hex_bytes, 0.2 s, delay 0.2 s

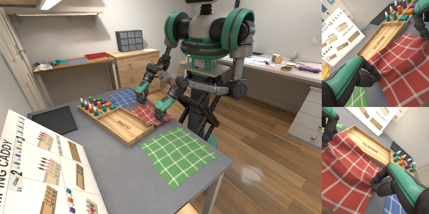R -123 473 835, 2 100 -4, -75 -1 -66, 0, tips 14 39 123, 22 47 125, 5 48 124, -10 43 56, -22 41 51. L -9 472 665, -3 100 4, 90 1 43, 0, tips 13 -43 124, 23 -43 123, 7 -52 126, -10 -43 56, -22 -42 51. Base. Camera 512, -1 52 85, 100 2 0

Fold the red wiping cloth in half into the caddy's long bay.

80280379E800800800FFF8008008008008008008008008008008008008008008008047EF7A1800800800FFF800800800800800800800800800800800800800800800800800800
